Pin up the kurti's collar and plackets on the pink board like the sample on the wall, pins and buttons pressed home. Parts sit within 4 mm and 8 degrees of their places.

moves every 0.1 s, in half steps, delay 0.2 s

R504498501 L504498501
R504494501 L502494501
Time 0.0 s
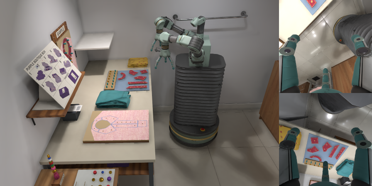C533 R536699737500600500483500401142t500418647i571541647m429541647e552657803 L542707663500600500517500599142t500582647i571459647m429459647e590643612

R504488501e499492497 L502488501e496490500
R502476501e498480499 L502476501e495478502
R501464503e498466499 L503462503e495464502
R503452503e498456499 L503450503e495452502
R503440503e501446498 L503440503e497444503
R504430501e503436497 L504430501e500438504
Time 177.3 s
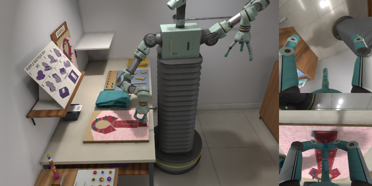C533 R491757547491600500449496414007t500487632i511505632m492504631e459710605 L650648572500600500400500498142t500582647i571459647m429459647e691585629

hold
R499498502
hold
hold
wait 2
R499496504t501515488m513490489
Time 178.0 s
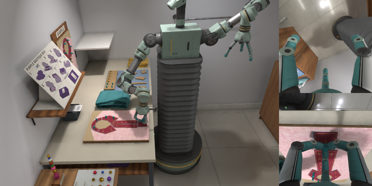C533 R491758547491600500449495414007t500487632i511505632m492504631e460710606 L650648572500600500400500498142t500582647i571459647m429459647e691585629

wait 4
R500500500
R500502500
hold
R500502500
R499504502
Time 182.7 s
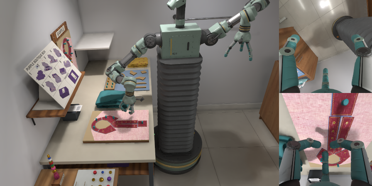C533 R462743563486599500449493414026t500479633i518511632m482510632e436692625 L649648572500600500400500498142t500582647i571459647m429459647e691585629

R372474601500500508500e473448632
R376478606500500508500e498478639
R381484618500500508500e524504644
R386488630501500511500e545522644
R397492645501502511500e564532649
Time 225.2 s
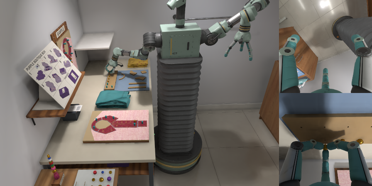C533 R411758740459591500454479414010t500486631i511506631m489507631e497699707 L649648572500600500400500498142t500582647i571459647m429459647e691585629

hold
R521498498
R546496499e547512497
R583496501501502498500e582516496
R603490496501504498500e601514495
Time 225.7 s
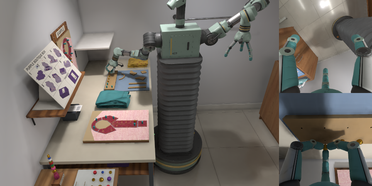C533 R413758740458591500454479414011t500486631i511506631m489507631e498699707 L649648572500600500400500498142t500582647i571459647m429459647e691585629

R602476471501506498500e610510494
R580458437499506498500e600506493
R536446396499506496500e567504492
R496440366499506496500i497499498m502498498e527506493
R467440345499506496500t500503498i496498497m503498498e491506495
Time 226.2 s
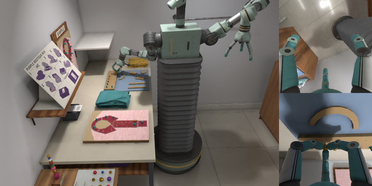C533 R430754735459591502451480415011t500486631i511506631m489507631e516702706 L650648572500600500400500498142t500582647i571459647m429459647e691584629

R455442337499506496500t500504498i495498497m504497498e463506498
R451448334499506496500e443508496
R452454333499506496500e426508496
R452462331499508496500i496497497e410510489
R452468331497508495500t500502499i498498499m501499499e395510483
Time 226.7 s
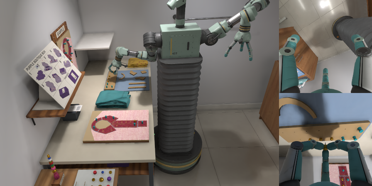C533 R424742701462593504446482418010t500486631i511507631m489506631e514704705 L650648572500600500400500498142t500582647i571459647m429459647e691585629

R452476331e383510473
R453482329499506496500e373510464
R455488327499508496500t500502498e369510450
R460492326e365508439
R468496325499508498500e371504428
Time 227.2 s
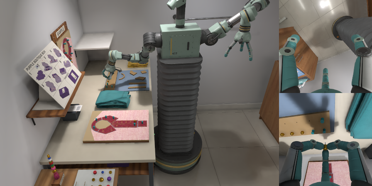C533 R415737667465594505442483420010t500486631i511507631m489507631e491706699 L650648572500600500400500498142t500582647i571459647m429459647e691585629

R481498324499508498500e373500420
R496498322499508498500e376494415
R510496324497508495500
R524496326e369454419
R540496330497508495500e369442411
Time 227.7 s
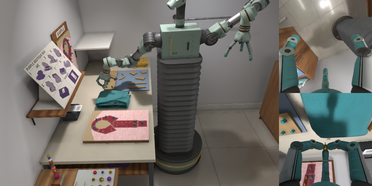C533 R411737636467594506438484423011t500486631i511507631m488507631e470706687 L649648572500600500400500498142t500582647i571459647m429459647e691585629

R558498333499508496500t500503498i497498497m503498498e377438399
R570498339497508495500i496498497e377424384
R585498345499508496500t500504498i496497497m504497498
R597498355497508495500
R608502368497508495500e431442347
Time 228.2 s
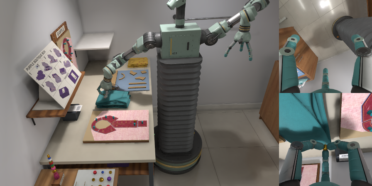C533 R422737599470595507434485426010t500486631i511507631m489506631e440692664 L649648572500600500400500498142t500582647i571459647m429459647e691585629

R613504380497508495500e460468347
R618512390497508495500e493502348
R622522393m503498498e521532352
R628534393497506495500e539544355
R630544393497506495500e557552358
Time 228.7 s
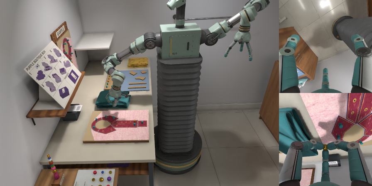C533 R443740574472596509430486430010t500486631i511507631m489506631e432686634 L649648572500600500400500498142t500582647i571459647m429459647e691585629

R619550403497506495500e561548372
R607554416
R581554435497504497500
R556554458
R531544478t500503498i497498498m502499499
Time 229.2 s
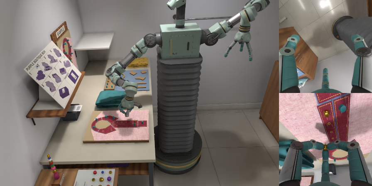C533 R466750555475596509427487433010t500486631i511507631m489506631e443696610 L649648572500600500400500498142t500582647i571459647m429459647e691585629

R515534492t500502498i498498498m501499499
R506520500
R501510502
R501504502
hold
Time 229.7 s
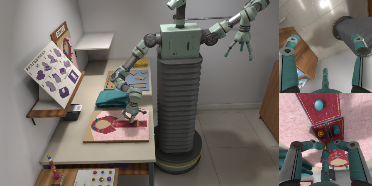C533 R470757552476597508426487434011t500486631i511506631m489507631e449702608 L649648572500600500400500498142t500582647i571459647m429459647e691585629

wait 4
R499496502
R499496504
hold
hold
hold
R501502502
R501506502
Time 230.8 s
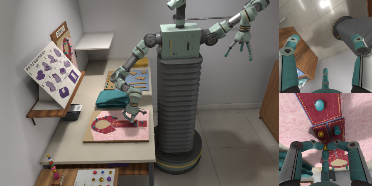C533 R470757553476597508426487434011t500486631i511506631m489507631e449702609 L649648572500600500400500498142t500582647i571459647m429459647e691585629

R501508502
R501508502
R499508502
R499508502
R499506502
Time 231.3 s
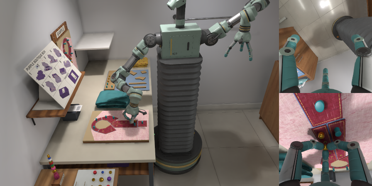C533 R470759553476597508426487434011t500486631i511506631m489507631e450703609 L649648572500600500400500498142t500582647i571459647m429459647e691585629

hold
hold
hold
R499502502
R499508502t500502499i499499499
Rt500501500i499500500m501500500
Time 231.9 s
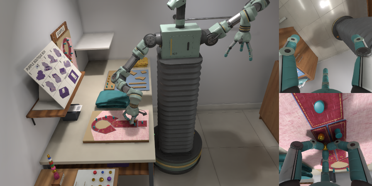C533 R470760553476597508426487434011t500486631i511506631m489507631e450704610 L649648572500600500400500498142t500582647i571459647m429459647e691585629

Rt500499500i501500500m499500500
Rt500498500i502501500m498501500
Rt500496500i503502500m497502500
Rt500495500i504502500m496503500
Rt500496501i504503501m495503501
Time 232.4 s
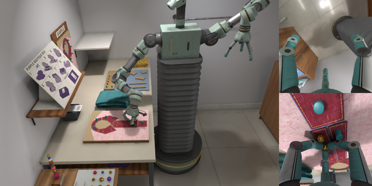C533 R470761553476597508426487434015t500484631i513508631m487508631e451704610 L650648572500600500400500498142t500582647i571459647m429459647e691585629

Rt500497501i504502501
hold
Ri502501501
R501494502m499500501
R501480502
R499462504e488484490
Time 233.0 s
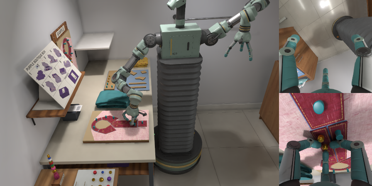C533 R470761553476597508426487434025t500479632i518510632m482510632e451704610 L649648572500600500400500498142t500582647i571459647m429459647e691585629

R489446509e475470493
R476436520502498501500e460456503
R449432540501496502500e441442525
R427432560e427428552
R402434580501494502500e416416582
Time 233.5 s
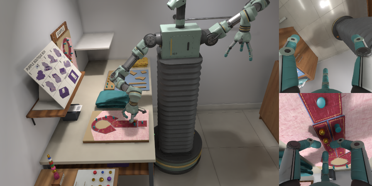C533 R468753554476597508427487433026t500479632i518511632m482510633e445698610 L650648572500600500400500498142t500582647i571459647m429459647e691585629

R388436593501494502500e415404601
R391446592501494502500e422394599
R404458583501494502500e434390587
R415468574501494502500e446386574
R425476566e459394565
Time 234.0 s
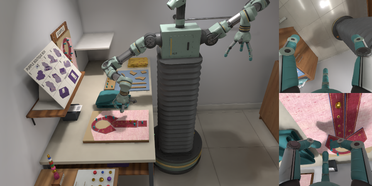C533 R451742568474596508429486431026t500479632i518511632m482510633e431684625 L649648572500600500400500498142t500582647i571459647m429459647e691585629

R435482561499494502500e477430568
R441486560e495476576
R445490561501494502500e510520588
R436492578501496502500e529550612
R423492603501494504500e548564640
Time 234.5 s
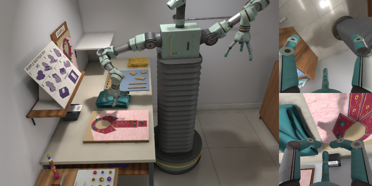C533 R436738581473596507432486428026t500479632i518511632m482510633e424667640 L649648572500600500400500498142t500582647i571459647m429459647e691585629

R413494631501494504500e566564662
R413494652500494506500e589570669
R423494663500494506500e611574660
R436496669500494506500e633588641
R453498672503492505500e641578627
